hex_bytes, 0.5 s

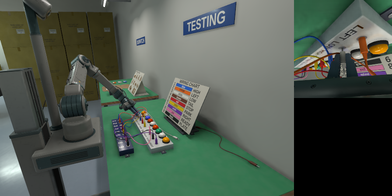R -99 453 1136, 67 64 -38, 51 -1 86, 11. Base. Camera 514, -2 28 96, 100 6 0

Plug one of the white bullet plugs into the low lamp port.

8D57F78B080C83D80AFFF800800800
